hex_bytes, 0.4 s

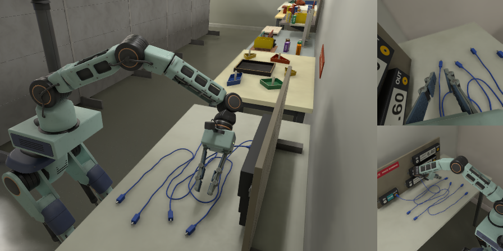R 61 574 671, -29 66 -70, -93 -1 38, 28. Base. Camera 666, 1 48 88, 100 -2 0

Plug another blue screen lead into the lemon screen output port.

81E7F09CD6EC81E8F7CC5800800800
